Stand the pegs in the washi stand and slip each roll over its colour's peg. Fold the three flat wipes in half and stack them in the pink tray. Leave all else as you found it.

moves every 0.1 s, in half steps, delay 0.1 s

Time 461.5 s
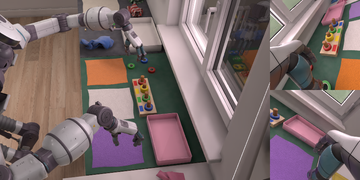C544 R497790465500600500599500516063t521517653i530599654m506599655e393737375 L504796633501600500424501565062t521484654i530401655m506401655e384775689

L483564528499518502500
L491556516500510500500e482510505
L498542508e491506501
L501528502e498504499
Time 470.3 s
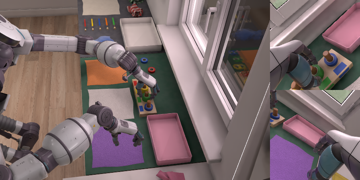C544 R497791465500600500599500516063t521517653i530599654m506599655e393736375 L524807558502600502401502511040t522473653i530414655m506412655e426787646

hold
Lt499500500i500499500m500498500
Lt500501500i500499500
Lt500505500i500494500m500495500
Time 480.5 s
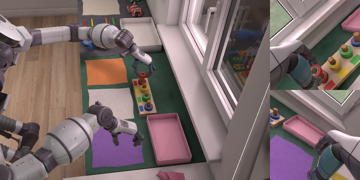C544 R497791465500600500599500516063t521517653i530599654m506599655e393736375 L518798593502600502401502510039t522473653i530413654m506413655e410780669

L501514502i499508499m500505498
L500516500
L500522500
L500526500
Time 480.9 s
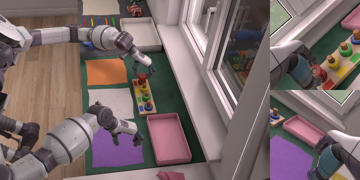C544 R497790465500600500599500516063t521517653i530599654m506599655e393736375 L519801593502600502401502510039t522473653i530413655m505413654e409782669

L499526502
L499522502e494502505
L500516500
L500510500
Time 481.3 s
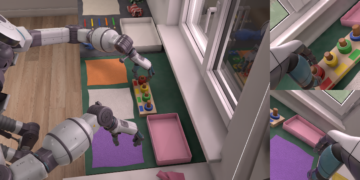C544 R497791465500600500599500516063t521517653i530599654m506599655e393736375 L519806593502600502401502510039t522473653i530413655m505413654e408783670

L500506500
L500502500
hold
hold
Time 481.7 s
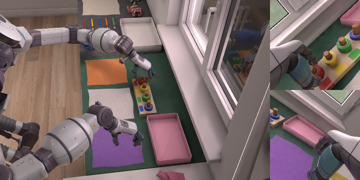C544 R497790465500600500599500516063t521517653i530599654m506599655e393736375 L518807593502600502401502510039t522473653i530413655m505413654e408784670

Lt500494499i500504499m501503499
Lt500501500i500501500m500501500
Li500499500m500499500
hold
Lt500500499i500498500m500498500
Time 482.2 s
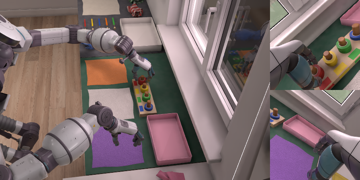C544 R497791465500600500599500516063t521517653i530599654m506599655e393736375 L518807593502600502401502510042t522475653i530412655m505412654e408784670

Lt500501500
Lt500505500i500494500m500495500
Lt500508501i500492500m500492500
Lt500507500i500492500m500491500
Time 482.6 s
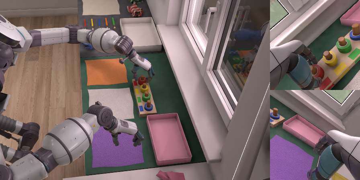C544 R497791465500600500599500516063t521517653i530599654m506599655e393736375 L518807593502600502401502510049t522478653i530407655m505408655e408784670

hold
hold
hold
Lm501500500
hold
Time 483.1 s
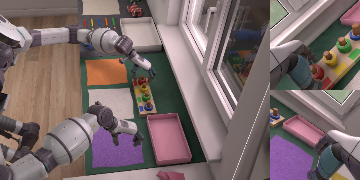C544 R497791465500600500599500516063t521517653i530599654m506599655e393736375 L518807593502600502401502510062t522483653i530401655m506401655e408784670

hold
L500492500
L500480500
L500464500
L500454500
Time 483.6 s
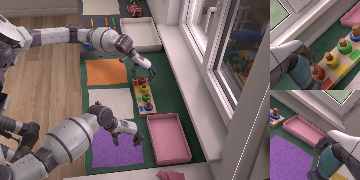C544 R497791465500600500599500516063t521517653i530599654m506599655e393736375 L518803593502600502401502510062t522483653i530401655m506401655e409782670

L501442509
L501442523
L504460549500498500500
L503486572e474482532
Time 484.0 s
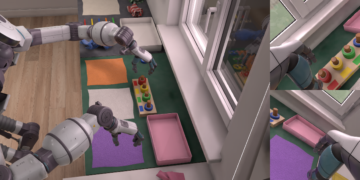C544 R497791464500600500599500516063t521517653i530599654m506599655e393736375 L519792598502600502400502510062t522483653i530401655m506401655e409778671

L504498583498498501500e465484538
L503500585498498501500
L503502585499498502500
L504502583500496500500
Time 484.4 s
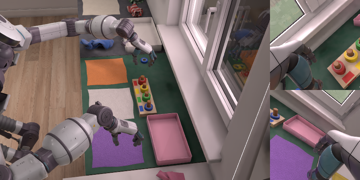C544 R497790465500600500599500516063t521517653i530599654m506599655e393737375 L519792616501600501400501508062t522483653i530401655m506401655e402775678

L504502583
L502502582499498502500
L504500583499498502500e472486523
L504502583e473486521
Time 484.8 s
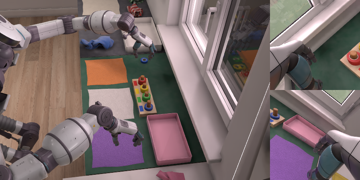C544 R497790465500600500599500516063t521517653i530599654m506599655e393737375 L520792634500600500400500506062t522483653i530401655m506401655e395773683

L505510581500498500500e473492519
L508524576e477500514
L511544560e483508509
L512558543
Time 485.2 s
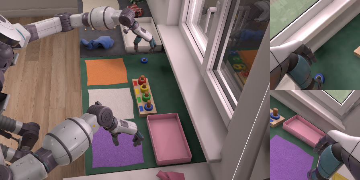C544 R497790465500600500599500516063t521517653i530599654m506599655e393736375 L522797650500600500400500506062t522483653i530401655m506401655e391773686

L510560528
L507550517
L504538507
L503526503
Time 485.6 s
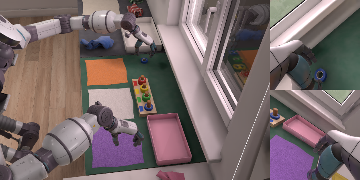C544 R497791465500600500599500516063t521517653i530599654m506599655e393737375 L524808654500600500400500505062t522483653i530401655m506401655e389776686

L502514501
hold
hold
L501508498498500499500
L501516498
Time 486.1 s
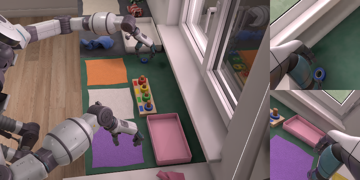C544 R497790465500600500599500516063t521517653i530599654m506599655e393737375 L524810654500600500400500505062t522483653i530401655m506401655e389777686

L502520499
L502518499
L500520500
L498520499
